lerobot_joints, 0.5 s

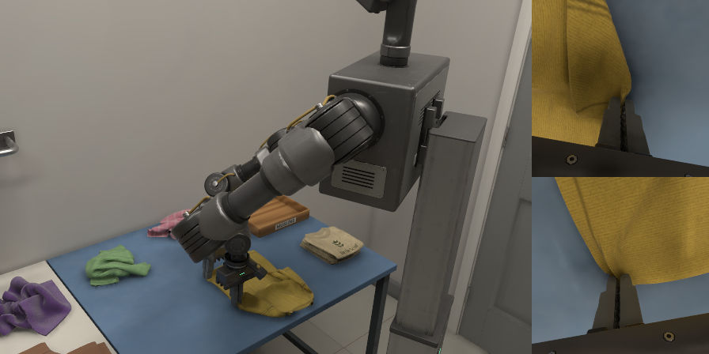R joints 50 -19 -70 14 -50 -32 32, 516 52 815, 4 9 -99, -93 37 0, 2. L joints 45 18 -89 85 -69 -41 127, 373 117 816, 0 0 -100, 37 93 0, 3. Torso joints 944. Base. Camera -244 1152 1755, 42 -81 -41, -88 -48 4
{"right_j1.pos": 50.1, "right_j2.pos": -18.8, "right_j3.pos": -69.6, "right_j4.pos": 13.9, "right_j5.pos": -49.6, "right_j6.pos": -31.6, "right_j7.pos": 32.5, "right_grip.pos": 2, "left_j1.pos": 44.5, "left_j2.pos": 17.7, "left_j3.pos": -89.3, "left_j4.pos": 84.6, "left_j5.pos": -68.6, "left_j6.pos": -41.1, "left_j7.pos": 126.9, "left_grip.pos": 3, "t1.pos": 944.2, "forward.pos": 0.0, "left.pos": 0.0, "turn_left.pos": 0.0}

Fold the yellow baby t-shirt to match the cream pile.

{"right_j1.pos": 48.1, "right_j2.pos": -6.7, "right_j3.pos": -73.5, "right_j4.pos": 40.0, "right_j5.pos": -55.5, "right_j6.pos": -33.9, "right_j7.pos": 47.0, "right_grip.pos": 1, "left_j1.pos": 45.9, "left_j2.pos": 16.8, "left_j3.pos": -88.7, "left_j4.pos": 87.8, "left_j5.pos": -74.0, "left_j6.pos": -41.1, "left_j7.pos": 133.0, "left_grip.pos": 1, "t1.pos": 944.3, "forward.pos": 0.0, "left.pos": 0.0, "turn_left.pos": 0.0}
